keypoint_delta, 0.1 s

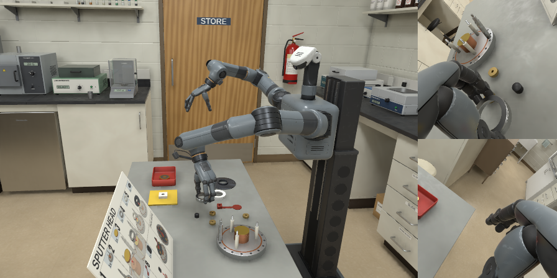R -47 391 1619, 0 100 1, -99 0 -10, 96, tips 17 -13 122, 29 106 123, 6 107 125, -18 107 121. L -12 622 1110, -1 100 2, -53 -2 85, 52, tips 16 -10 124, 26 -79 125, 6 -79 125, -13 -42 57. Base. Camera 681, 1 33 95, 100 -2 0

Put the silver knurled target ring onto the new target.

R500500500 L520478466497500479505499523t501489499i499506499m500505499r500501500 B500500500
